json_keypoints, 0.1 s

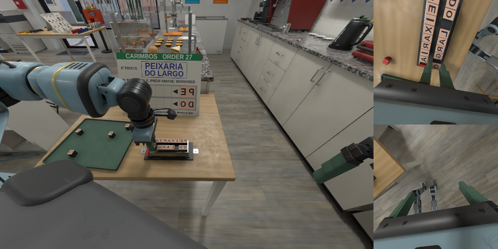R 400 -220 214, 0 0 -100, 0 -100 0, 110. L 405 261 67, 1 0 -100, -92 -40 0, 19. Base. Camera 208 33 449, 64 29 -71, 41 -91 0
{"right": {"points": [400.4, -219.3, 334.5, 400.1, -154.6, 214.3, 400.1, -284.6, 214.6]}, "left": {"points": [404.2, 260.5, 187.1, 387.0, 252.7, 67.0, 422.8, 268.3, 67.2]}, "base": [0.0, 0.0, 0.000]}

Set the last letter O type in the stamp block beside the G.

{"right": {"points": [400.6, -219.4, 334.2, 400.3, -154.7, 214.1, 400.4, -284.7, 214.4]}, "left": {"points": [404.6, 259.6, 184.1, 390.1, 253.0, 64.0, 420.4, 266.2, 64.2]}}
